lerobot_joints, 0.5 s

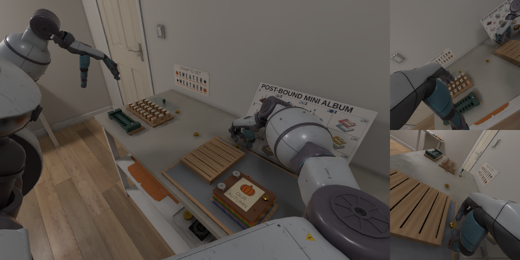R joints 125 27 -91 74 114 -57 -43, 868 27 817, 0 4 -100, 14 99 4, 14, tips 24 34 133, 26 83 135, 9 54 93. L joints 8 78 73 125 89 -98 23, 490 526 1084, 0 0 -100, -100 0 0, 119, tips 21 14 152, 30 -130 154, 6 -130 154. Torso joints 264. Base. Camera 279 -374 1353, 53 65 -55, 76 -65 -3
{"right_j1.pos": 124.7, "right_j2.pos": 27.1, "right_j3.pos": -90.8, "right_j4.pos": 74.1, "right_j5.pos": 114.1, "right_j6.pos": -56.6, "right_j7.pos": -42.8, "right_grip.pos": 12, "right_thumb_x.pos": 24.1, "right_thumb_y.pos": 34.2, "right_thumb_z.pos": 133.0, "right_index_x.pos": 25.9, "right_index_y.pos": 82.5, "right_index_z.pos": 134.9, "right_middle_x.pos": 8.8, "right_middle_y.pos": 54.1, "right_middle_z.pos": 93.0, "left_j1.pos": 8.2, "left_j2.pos": 77.7, "left_j3.pos": 72.6, "left_j4.pos": 124.7, "left_j5.pos": 89.4, "left_j6.pos": -98.0, "left_j7.pos": 23.1, "left_grip.pos": 100, "left_thumb_x.pos": 21.4, "left_thumb_y.pos": 13.5, "left_thumb_z.pos": 151.9, "left_index_x.pos": 29.9, "left_index_y.pos": -129.6, "left_index_z.pos": 153.6, "left_middle_x.pos": 5.8, "left_middle_y.pos": -130.1, "left_middle_z.pos": 154.5, "t1.pos": 263.9, "forward.pos": 0.0, "left.pos": 0.0, "turn_left.pos": 0.0}

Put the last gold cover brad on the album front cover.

{"right_j1.pos": 124.1, "right_j2.pos": 26.5, "right_j3.pos": -90.8, "right_j4.pos": 73.9, "right_j5.pos": 113.5, "right_j6.pos": -56.0, "right_j7.pos": -42.7, "right_grip.pos": 11, "right_thumb_x.pos": 24.1, "right_thumb_y.pos": 34.1, "right_thumb_z.pos": 133.0, "right_index_x.pos": 25.3, "right_index_y.pos": 82.4, "right_index_z.pos": 134.6, "right_middle_x.pos": 8.9, "right_middle_y.pos": 54.2, "right_middle_z.pos": 92.3, "left_j1.pos": 8.2, "left_j2.pos": 77.7, "left_j3.pos": 72.5, "left_j4.pos": 124.6, "left_j5.pos": 89.4, "left_j6.pos": -98.0, "left_j7.pos": 23.0, "left_grip.pos": 100, "left_thumb_x.pos": 21.4, "left_thumb_y.pos": 13.5, "left_thumb_z.pos": 151.9, "left_index_x.pos": 29.9, "left_index_y.pos": -129.6, "left_index_z.pos": 153.6, "left_middle_x.pos": 5.8, "left_middle_y.pos": -130.1, "left_middle_z.pos": 154.5, "t1.pos": 263.9, "forward.pos": 0.0, "left.pos": 0.1, "turn_left.pos": 0.0}
